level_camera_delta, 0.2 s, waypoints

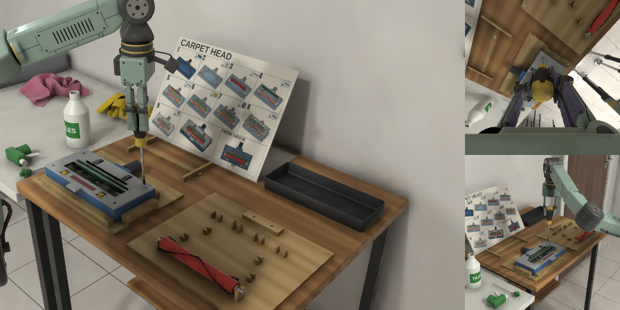R -178 488 1029, 0 100 0, -11 0 -99, 31. Base. Camera 706, 2 48 87, 100 -4 0

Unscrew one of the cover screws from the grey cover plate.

R500504500500490500491
